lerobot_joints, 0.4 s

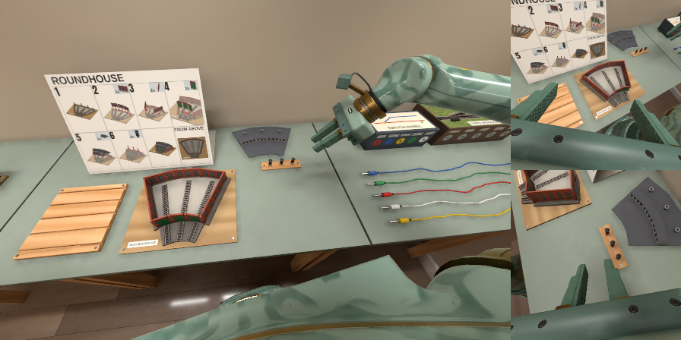R joints 108 80 -102 119 -86 68 -58, 430 -268 156, 19 56 -81, 95 -32 0, 26. L joints 69 123 -44 132 -53 62 -54, 337 347 324, 54 -54 -64, -71 -70 -1, 110. Torso joints 326. Base. Camera 143 -19 475, 59 -16 -79, -25 -97 0
{"right_j1.pos": 108.4, "right_j2.pos": 79.9, "right_j3.pos": -102.2, "right_j4.pos": 119.4, "right_j5.pos": -85.9, "right_j6.pos": 67.9, "right_j7.pos": -57.6, "right_grip.pos": 23, "left_j1.pos": 69.3, "left_j2.pos": 122.8, "left_j3.pos": -43.8, "left_j4.pos": 131.6, "left_j5.pos": -53.2, "left_j6.pos": 61.7, "left_j7.pos": -54.4, "left_grip.pos": 100, "t1.pos": 326.0, "forward.pos": 0.0, "left.pos": 0.0, "turn_left.pos": 0.0}

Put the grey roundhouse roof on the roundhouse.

{"right_j1.pos": 105.0, "right_j2.pos": 72.7, "right_j3.pos": -101.6, "right_j4.pos": 110.8, "right_j5.pos": -81.9, "right_j6.pos": 65.4, "right_j7.pos": -62.2, "right_grip.pos": 34, "left_j1.pos": 69.2, "left_j2.pos": 122.7, "left_j3.pos": -43.9, "left_j4.pos": 131.5, "left_j5.pos": -53.2, "left_j6.pos": 61.7, "left_j7.pos": -54.4, "left_grip.pos": 100, "t1.pos": 326.0, "forward.pos": 0.0, "left.pos": 0.0, "turn_left.pos": 0.0}
